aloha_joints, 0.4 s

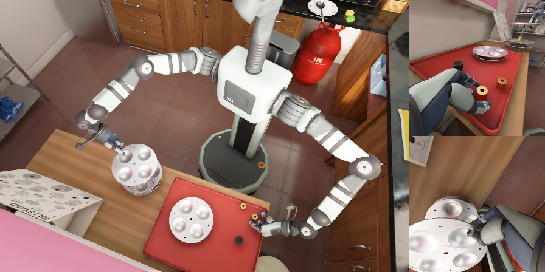R joints 117 22 21 50 38 -81 54, 582 -254 154, -4 88 -47, -22 -47 -85, 0, tips 12 30 104, 19 39 104, 5 40 104, -8 36 47. L joints 123 79 16 95 -1 -41 -54, 421 324 23, -21 -74 -64, -96 26 1, 25, tips 13 -13 105, 12 -65 105, 5 -37 62, -8 -34 55. Torso joints 674. Base. Camera 707 274 1049, -39 -30 -87, -62 78 0
[2.152, 1.383, 0.287, 1.664, -0.013, -0.719, -0.935, 0.31, 0.013, -0.013, 0.105, 0.012, -0.065, 0.105, 0.005, -0.037, 0.062, -0.008, -0.034, 0.055, 2.042, 0.385, 0.375, 0.865, 0.658, -1.413, 0.942, 0.00, 0.012, 0.030, 0.104, 0.019, 0.039, 0.104, 0.005, 0.040, 0.104, -0.008, 0.036, 0.047, 0.674, 0.000, 0.000, 0.000]

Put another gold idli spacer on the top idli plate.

[2.159, 1.391, 0.284, 1.666, -0.012, -0.721, -0.942, 0.27, 0.013, -0.017, 0.105, 0.012, -0.062, 0.105, 0.005, -0.037, 0.062, -0.008, -0.034, 0.055, 2.040, 0.392, 0.387, 0.874, 0.660, -1.403, 0.942, 0.00, 0.017, 0.058, 0.090, 0.015, 0.025, 0.097, 0.003, 0.027, 0.095, -0.008, 0.035, 0.047, 0.674, 0.000, 0.000, 0.000]
